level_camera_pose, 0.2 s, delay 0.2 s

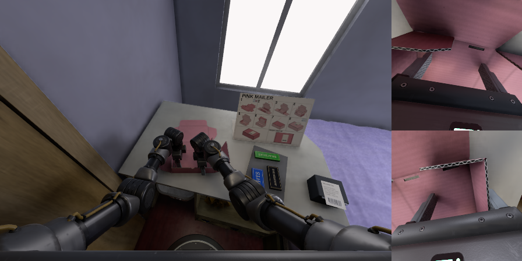R 42 762 409, 10 99 -5, -1 -5 -100, 89. L -91 762 455, 8 100 0, 0 0 100, 100. Base. Head 0 49. Camera 780, 0 75 66, 100 0 0
R510691352510599495499495400089 L477690364508600500500500600100 B500500500 E500500

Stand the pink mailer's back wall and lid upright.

R511695352510599492500492400091 L476685379504600506500494600100 E501500
